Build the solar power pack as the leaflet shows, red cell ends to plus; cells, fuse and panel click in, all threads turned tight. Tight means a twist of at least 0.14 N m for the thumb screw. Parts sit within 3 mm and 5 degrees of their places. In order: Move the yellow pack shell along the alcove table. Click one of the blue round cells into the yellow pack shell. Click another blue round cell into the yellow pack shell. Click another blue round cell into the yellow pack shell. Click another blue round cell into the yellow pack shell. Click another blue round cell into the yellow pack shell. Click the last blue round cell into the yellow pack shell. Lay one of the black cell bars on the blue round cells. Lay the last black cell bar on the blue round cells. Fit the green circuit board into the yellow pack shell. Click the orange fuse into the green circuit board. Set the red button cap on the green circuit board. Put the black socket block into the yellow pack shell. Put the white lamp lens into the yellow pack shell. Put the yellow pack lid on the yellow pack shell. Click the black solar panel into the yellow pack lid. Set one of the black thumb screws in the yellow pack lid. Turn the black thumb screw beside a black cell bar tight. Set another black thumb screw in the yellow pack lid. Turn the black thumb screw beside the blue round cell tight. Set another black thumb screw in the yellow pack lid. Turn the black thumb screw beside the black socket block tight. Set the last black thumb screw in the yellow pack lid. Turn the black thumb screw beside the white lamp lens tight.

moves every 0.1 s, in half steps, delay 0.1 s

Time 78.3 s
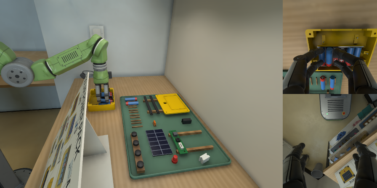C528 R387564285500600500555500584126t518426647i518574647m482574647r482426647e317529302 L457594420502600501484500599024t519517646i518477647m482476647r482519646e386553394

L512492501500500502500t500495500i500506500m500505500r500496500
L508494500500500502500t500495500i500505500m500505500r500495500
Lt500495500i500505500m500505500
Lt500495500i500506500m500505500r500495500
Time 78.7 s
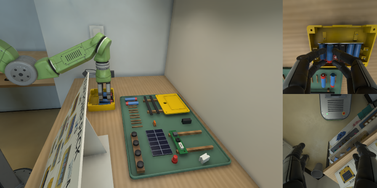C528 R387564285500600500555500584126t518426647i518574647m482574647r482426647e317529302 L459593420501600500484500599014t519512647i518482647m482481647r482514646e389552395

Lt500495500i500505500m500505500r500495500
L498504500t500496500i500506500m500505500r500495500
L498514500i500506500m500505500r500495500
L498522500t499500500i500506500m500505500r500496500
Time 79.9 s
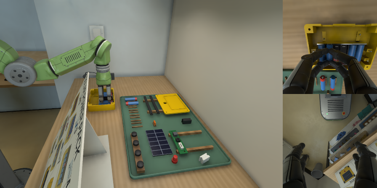C528 R386564285500600500555500584126t518426647i518574647m482574647r482426647e317529302 L459596420501600500484500599000t519503646i518490648m482492647r482506646e389553395

L502466500500508502500t500513501i500493499m500491500r500510500
L504454501500518500500t500514501i500489500m500489501r500514501
L511462498500540498500
L521474499498562498500t500505500
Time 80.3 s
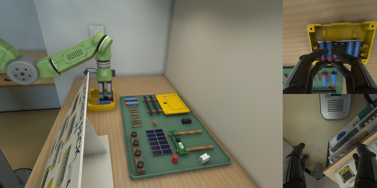C528 R387564285500600500555500584126t518426647i518574647m482574647r482426647e317529302 L460590420500600500490500599011t519514647i518487646m482486646r482513646e390551396

L529484500498576498500
L533488501499584496500
L533490501499586496500m500499500
L533490501499588496500
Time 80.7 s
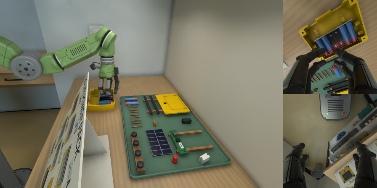C528 R387564285500600500555500584126t518426647i518574647m482574647r482426647e317529302 L466586420502600498541501591022t519519647i518481647m482482647r482519647e395546397

L531492499499588496500
L531492499497586495500
L533494499497586497500
L533496501498588498500
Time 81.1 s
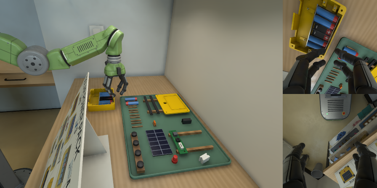C528 R387564285500600500555500584126t518426647i518574647m482574647r482426647e317529302 L473585420502600495587501549022t519519647i518481647m482481647r482519647e401542399

L533500501498588498500
L533502499496586499500
L533504499496586499500
L533506499496588499500
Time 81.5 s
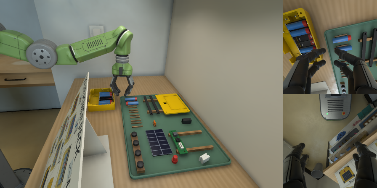C528 R387564285500600500555500584126t518426647i518574647m482574647r482426647e317529302 L480585420499600493600501494022t519519647i518481647m482481647r482519647e410536401

L533508499496586499500
L533508499498586500500
L533508499498586500500
L531506499498584500500
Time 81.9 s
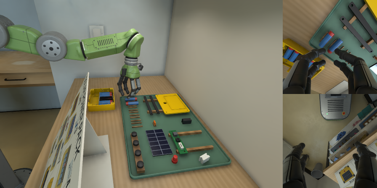C528 R387564285500600500555500584126t518426647i518574647m482574647r482426647e316529302 L488588420492599493572500430022t519519647i518481647m482481647r482519647e419528403

L525504498498572500500
L518504500500554500500
L510502500500536498500
L506498499500520498500
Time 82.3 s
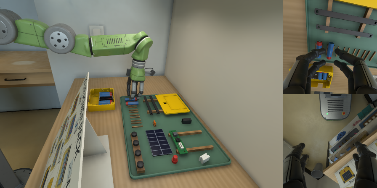C528 R387564285500600500555500584126t518426647i518574647m482574647r482426647e316529302 L494589420488599496531500405022t519519647i518481647m482481647r482519647e427521403

L500498498500510498500
hold
hold
L498496500500498500500
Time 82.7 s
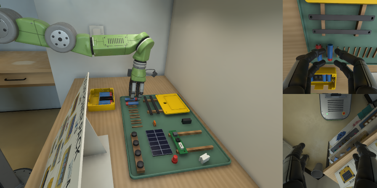C528 R387564285500600500555500584126t518426647i518574647m482574647r482426647e316529302 L495590420488599498517500401022t519519647i518481647m482481647r482519647e428521402

hold
hold
hold
L496510499
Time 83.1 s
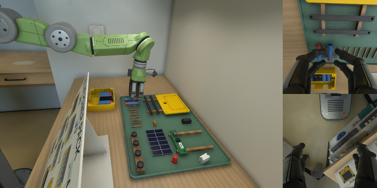C528 R387564285500600500555500584126t518426647i518574647m482574647r482426647e316529302 L495590420488599498517500402022t519519647i518481647m482481647r482519647e428521402

L496524499
L495534497
L495534497
L496528499
